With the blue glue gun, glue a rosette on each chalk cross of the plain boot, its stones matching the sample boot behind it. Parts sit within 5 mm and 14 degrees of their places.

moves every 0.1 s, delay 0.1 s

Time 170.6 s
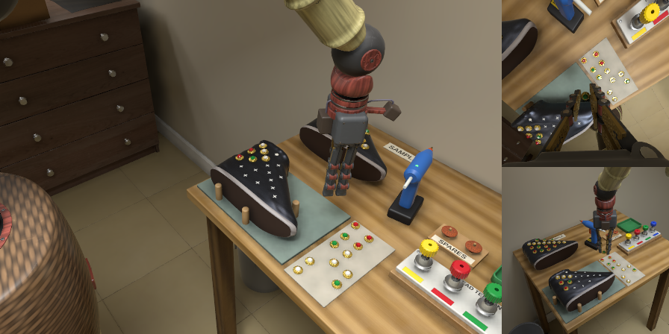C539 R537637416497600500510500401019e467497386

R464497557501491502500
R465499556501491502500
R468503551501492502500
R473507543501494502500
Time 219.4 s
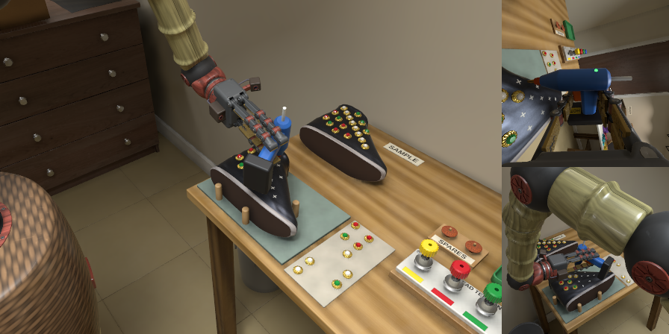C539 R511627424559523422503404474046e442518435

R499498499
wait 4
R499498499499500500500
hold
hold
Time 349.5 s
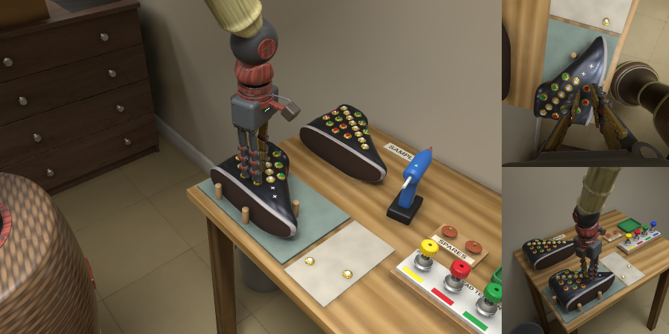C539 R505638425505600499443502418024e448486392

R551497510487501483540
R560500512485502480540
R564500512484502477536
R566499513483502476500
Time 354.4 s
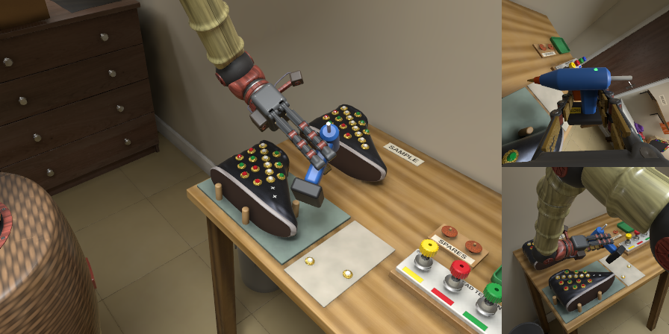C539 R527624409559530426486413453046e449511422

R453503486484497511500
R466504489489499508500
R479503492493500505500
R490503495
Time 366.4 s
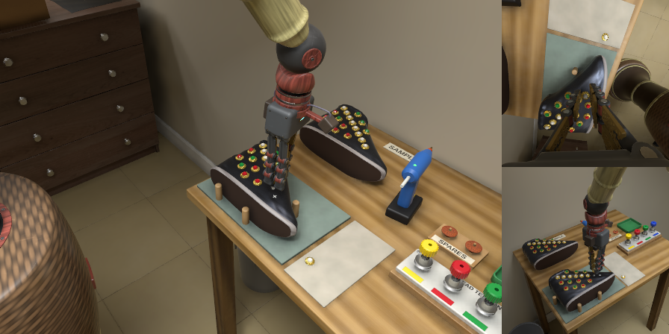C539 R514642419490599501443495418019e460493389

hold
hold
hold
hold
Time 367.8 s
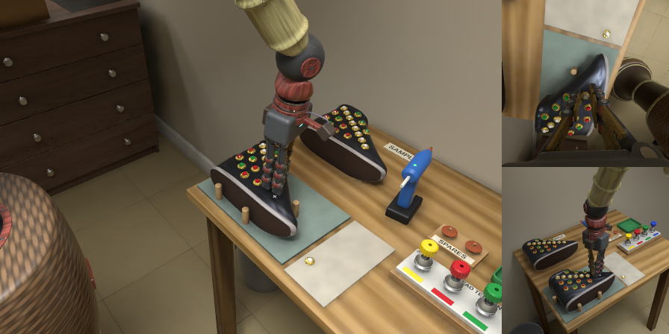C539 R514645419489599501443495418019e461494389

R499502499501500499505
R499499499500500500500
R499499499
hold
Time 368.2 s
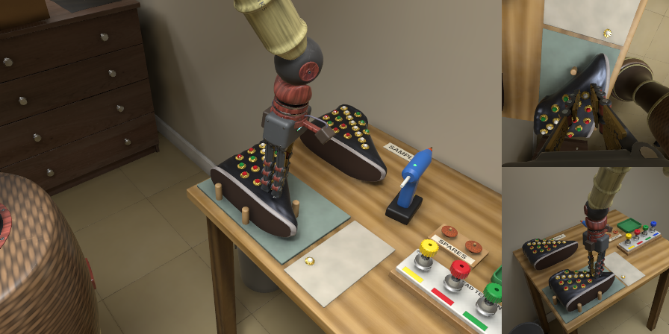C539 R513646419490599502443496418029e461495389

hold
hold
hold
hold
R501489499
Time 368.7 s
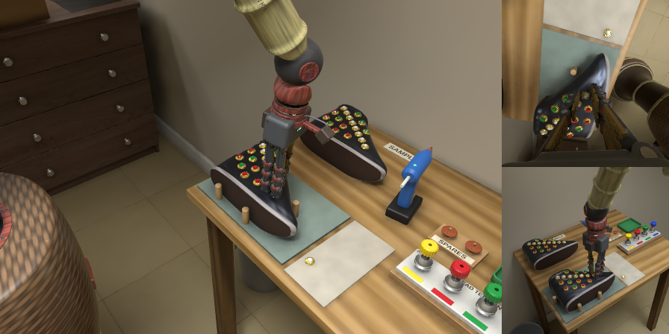C539 R513646419490599502443496418024e461495389

R503480499500500499540
R510477502498500496540
R518481505494500492540
R532489510490501486540
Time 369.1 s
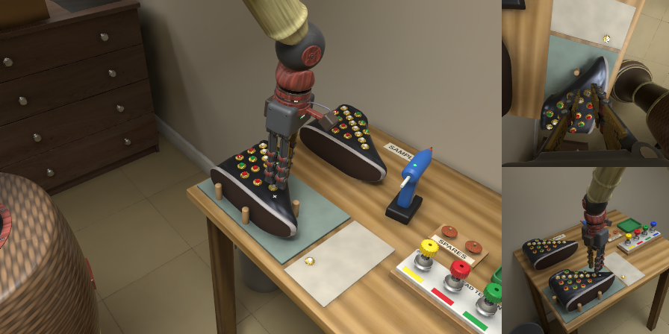C539 R518638420496600498443496418028e458491389

R542497515487501481540
R549501518485501478537
R552500519483501475500
R553499519483500474500
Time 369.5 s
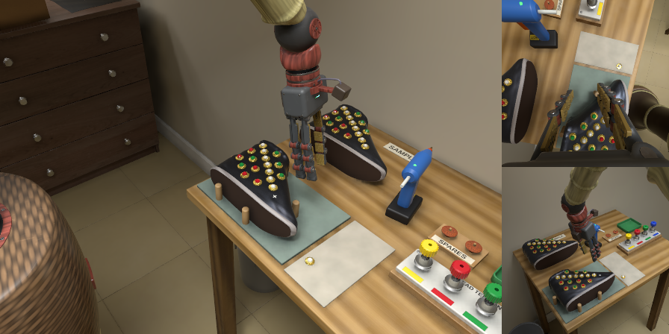C539 R539638427525594476440495420061e459499402

R554499520483500474500
R554501517483501473500
R553504514483501473500
R548509507485500475500
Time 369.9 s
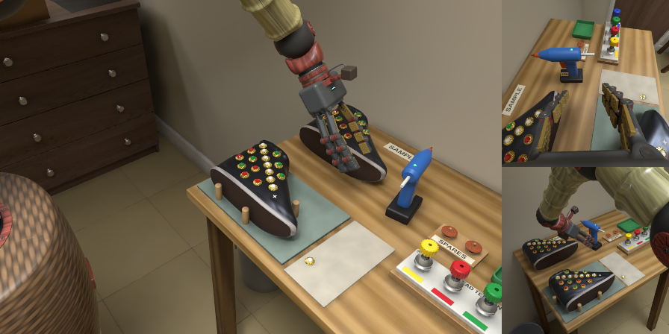C539 R563639434555569453438497422072e464520417

R541513501487500478500
R529514494490500484500
R517511492494499490500
R507505494
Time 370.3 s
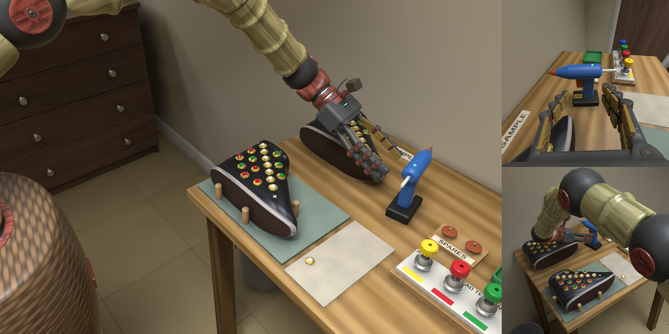C539 R576645434568547444437499422072e469540422

hold
R499498498500500499500
hold
R500500499
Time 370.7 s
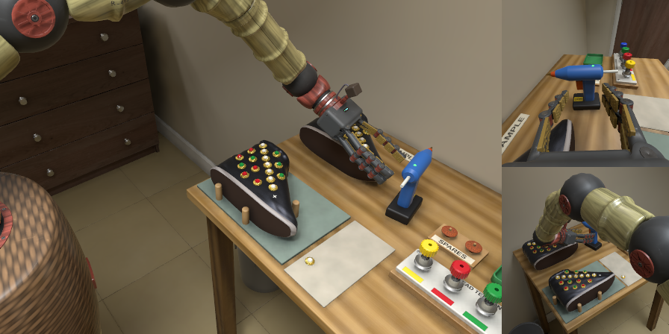C539 R577645433570545444438500422072e469541422

R501500498
R504502492500499500500
R509506486
R515509482
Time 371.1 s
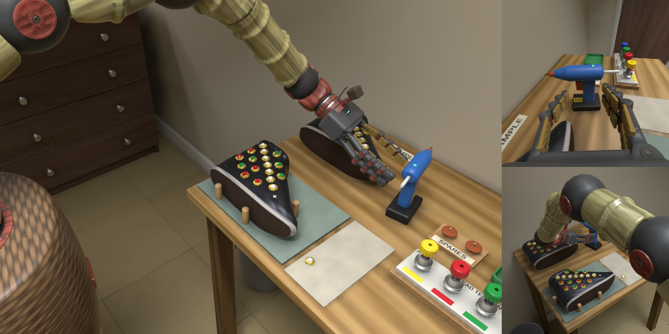C539 R579647431570545445438500421072e471542421

R518511481500499500471
R516510484
R512506489
R506502493
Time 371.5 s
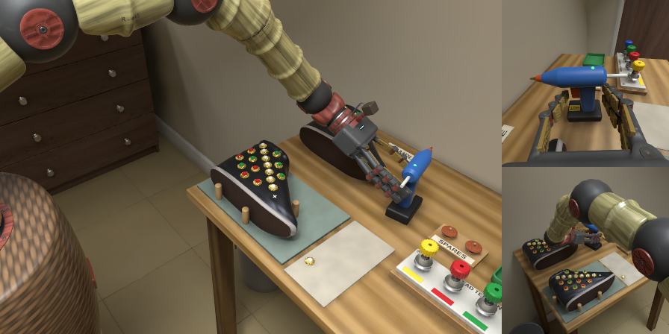C539 R586652424570545445439499421069e475547417

hold
hold
hold
hold
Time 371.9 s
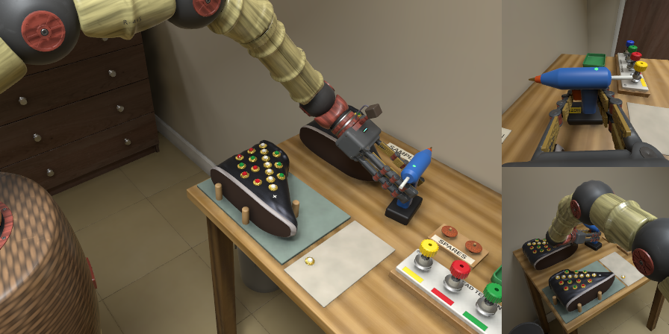C539 R587652424570545445439500421046e475548417

hold
R498490498499500500500
R496479497498499502500
R491463496495498504500
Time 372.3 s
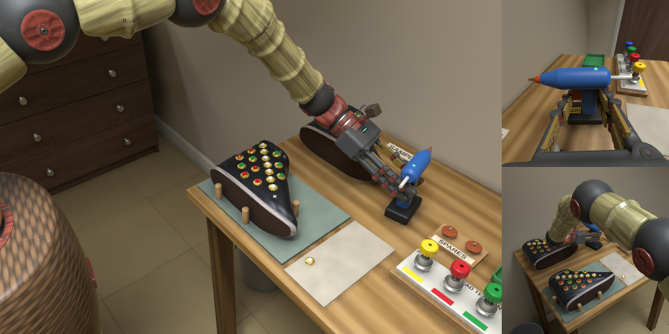C539 R586649424570545445440497420046e475544417

R481455492490498507500
R468458488485497511500
R457466484481496514500
R450477481478496515500
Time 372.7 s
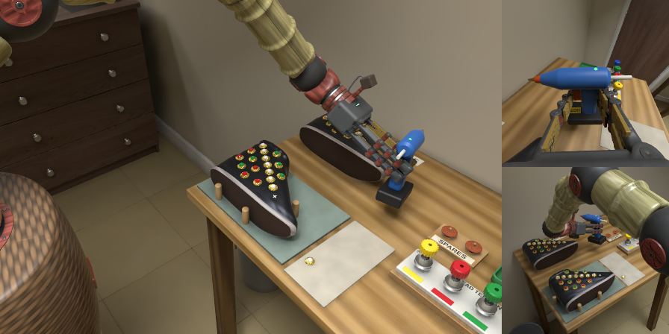C539 R573632419567544440447472420046e468526416

R446484480476495516500
R445488479476495517500
R444488479476496517500
R444488478476496517500
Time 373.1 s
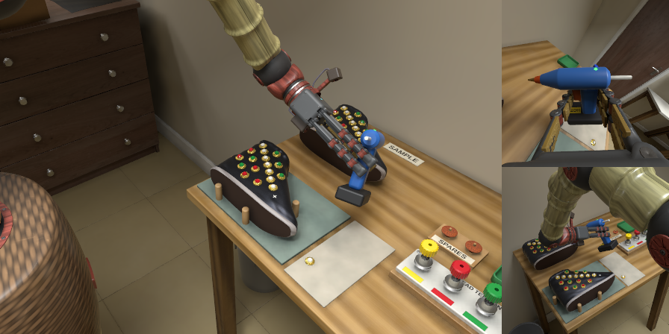C539 R549627411562538431465435433046e459516417

R443490478477495517500
R441493478477495517500
R440496478478496516500
R445501480481497514500
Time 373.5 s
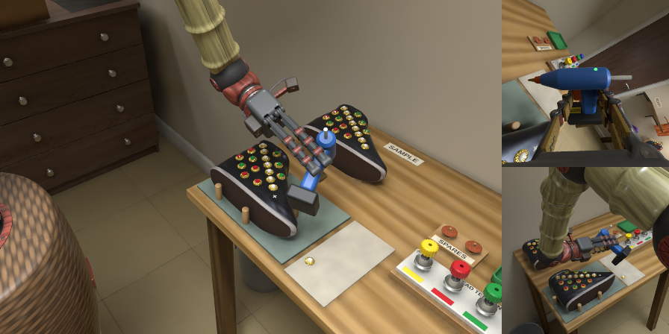C539 R524624403559529425489410457046e450510420

R454504482484497511500
R466505486489498508500
R479503491493499505500
R490502495
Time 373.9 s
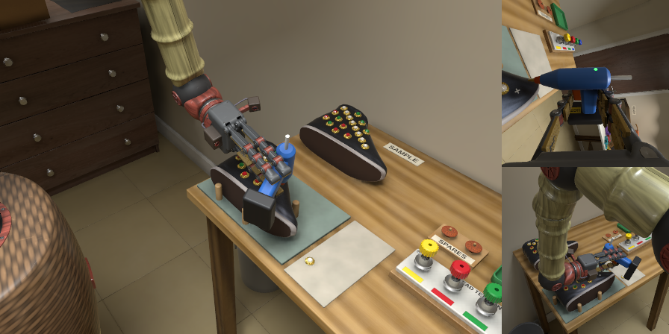C539 R509626398559523423502404473046e445511424

R496502497
R499501498
Re507503509
hold
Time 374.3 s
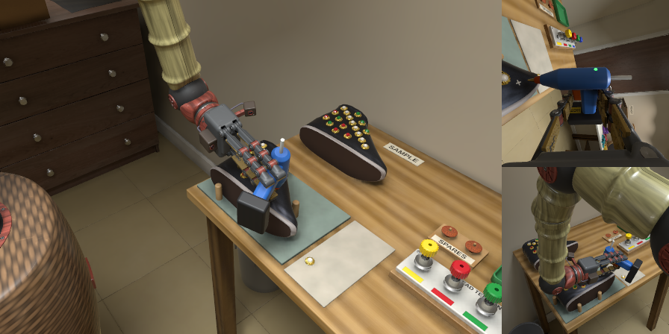C539 R508627397559523423503404473046e445512425

R499498499499500500500
hold
R499499498
R498501498
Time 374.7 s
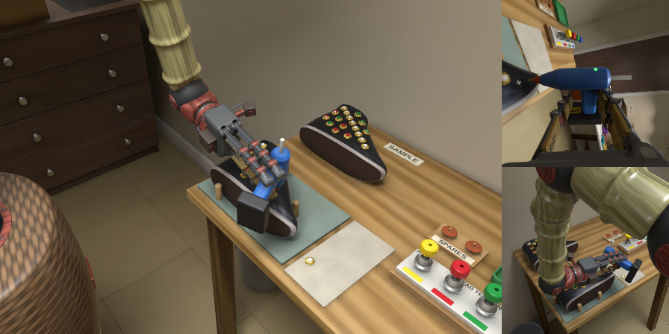C539 R508627398559523422503404474046e446512425

R497503497
R498502498
hold
hold
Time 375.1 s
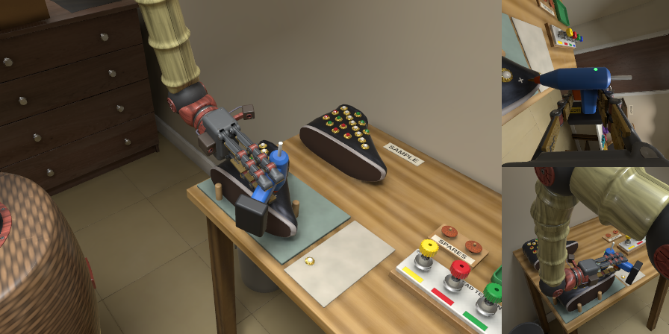C539 R508629397559523422503404474046e446513426

R499498498500500500490
hold
hold
R500498499
R500498499500500500490
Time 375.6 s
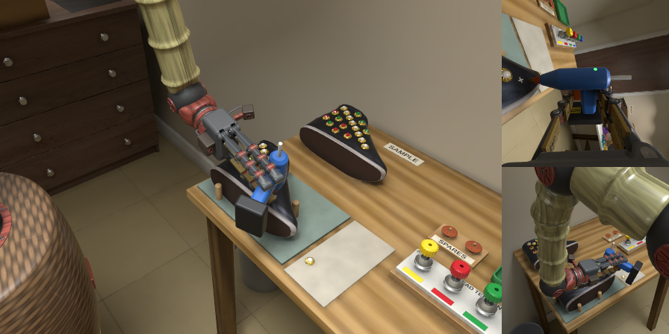C539 R507629397559523423503404474042e446513425

R500498499500500500490
R499498499499500500490
R499498499499500500490e505501506
R499498498500500500490
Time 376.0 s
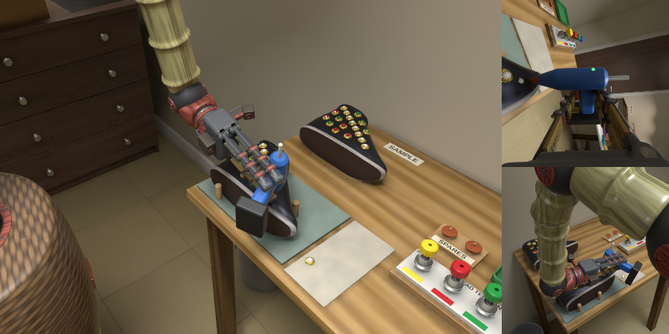C539 R507629397559522422503403474038e446513426

R500498498
hold
hold
hold
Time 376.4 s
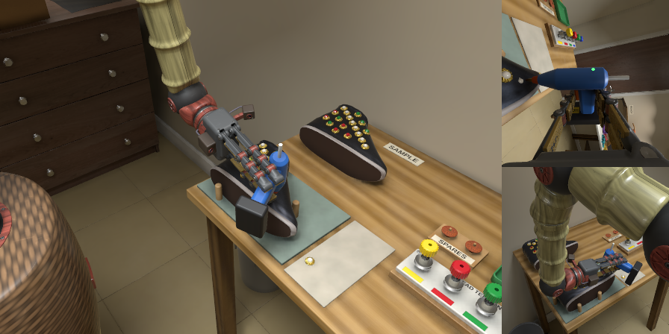C539 R508628397559523422503404474038e446513426

R499498499500500500510
R499496499500500500505
R500494499
R500491499
R499488498
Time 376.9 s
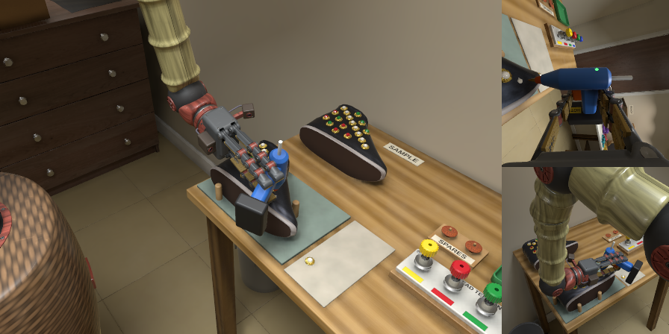C539 R508627397559523423502404474049e446511425

R502486499
R515489504504501497500
R531493509509503493500
R548496513515504489500
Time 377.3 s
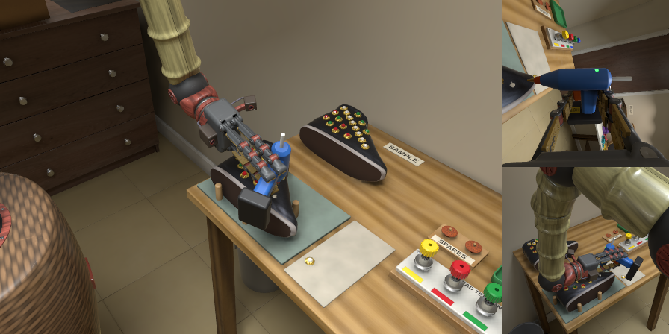C539 R512623398559524423499405469046e447509422

R558499516519505485500
R560503517522506483500
R559506518524505482500
R557508517525505481500
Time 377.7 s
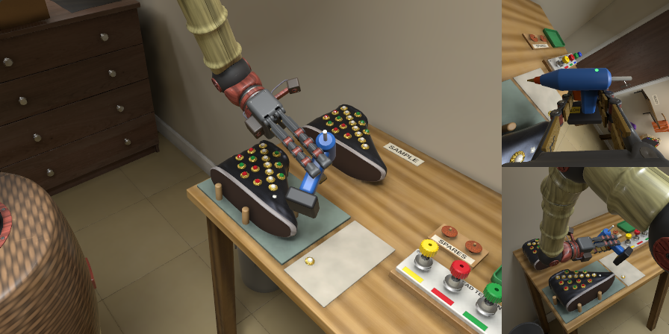C539 R537625405558533426475421445046e457513418

R556509516525505481500
R555510516525505481500
R554511517525505481500
R552517516524505482500
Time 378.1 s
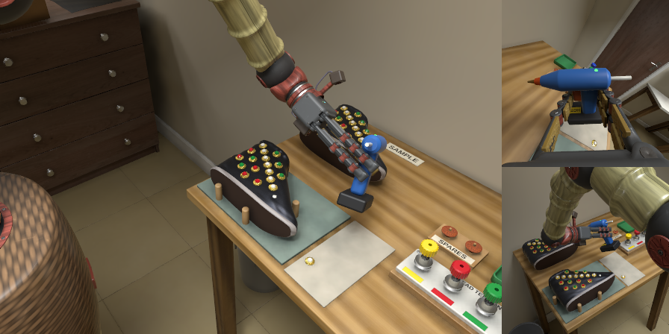C539 R562630413563542434450456425046e466522415

R548524514522505483500
R535535511518504486500
R522541507514502489500
R510536503509500493500
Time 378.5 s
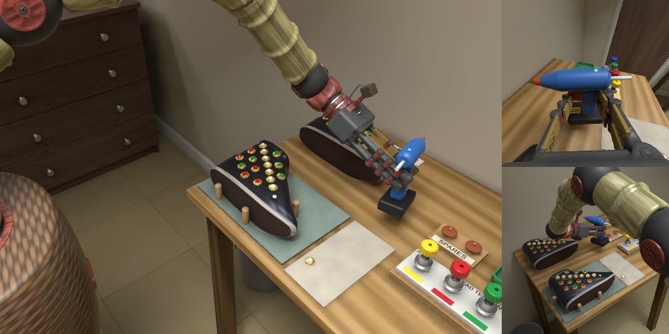C539 R581643418567545442438492422046e474539415

R503524501505500497520
R499510500
hold
Re505507504
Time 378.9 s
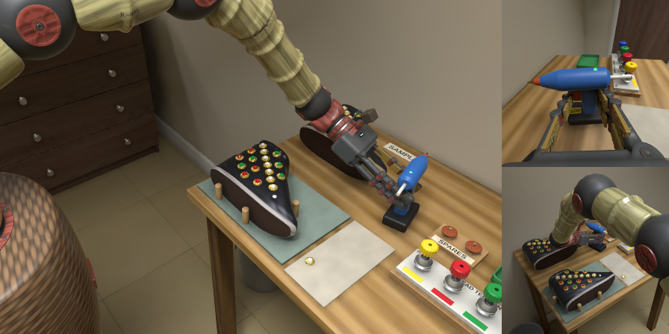C539 R583652419570545444437500422046e475544416

hold
hold
hold
hold
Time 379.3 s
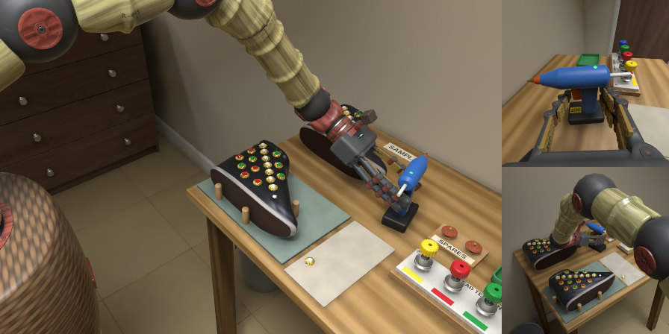C539 R583652419569545444437500422066e475544416

hold
hold
R493495503
R486490509
R478484516
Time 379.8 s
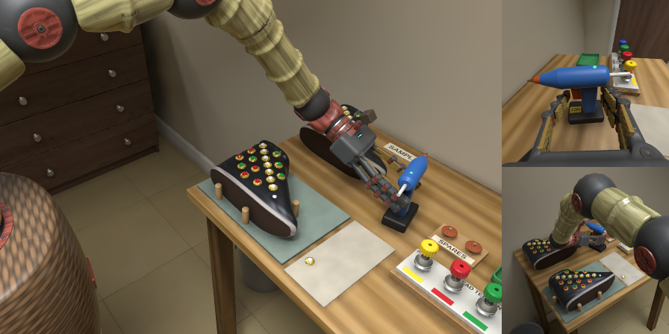C539 R581652420570545444438500422066e474541417

R472481518501500501460
R470485509503500504460
R472491496506500508460
R473499481510500513500
